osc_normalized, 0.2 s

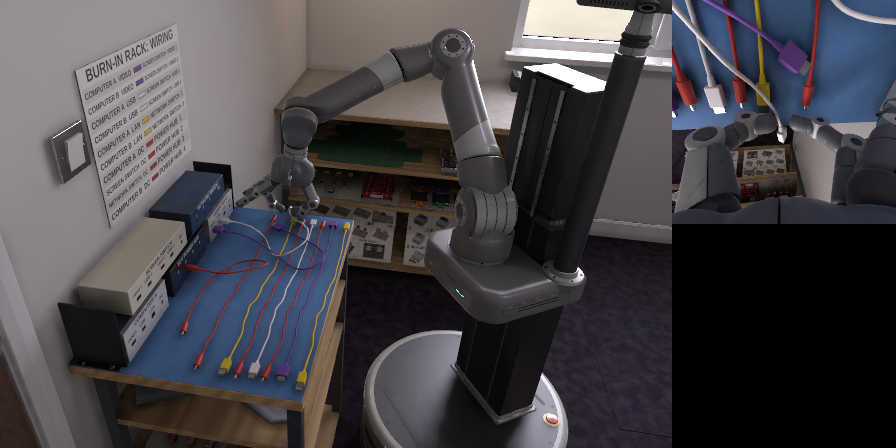R 429 -354 12, 11 -8 -99, 84 -53 14, 14, tips 0 -21 157, 30 125 157, 0 17 160, -30 124 157. Base. Camera 811 856 756, -34 -78 -52, -92 38 3

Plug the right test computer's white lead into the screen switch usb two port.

[-0.014, -0.010, 0.113, 0.016, 0.013, 0.001, 0.80, 0.000, 0.000, 0.000, 0.000, 0.000, 0.000, 0.000, 0.000, 0.000, 0.000, 0.000, 0.000, 0.000, 0.000, 0.000]
